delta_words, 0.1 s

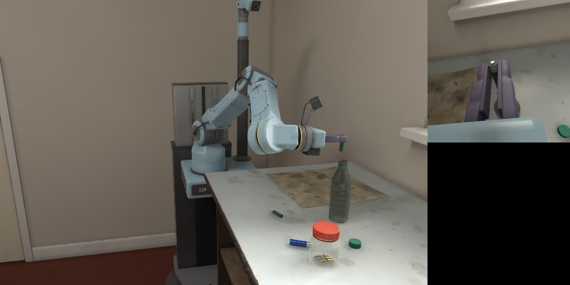R 322 219 855, 99 7 13, 14 -9 -99, 9. Base. Camera 1367, 0 25 97, 100 1 0

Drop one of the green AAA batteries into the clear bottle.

R right 4 down 4 near 1 tipaway 5 cw 4 tipright 3 close 9 B500500500
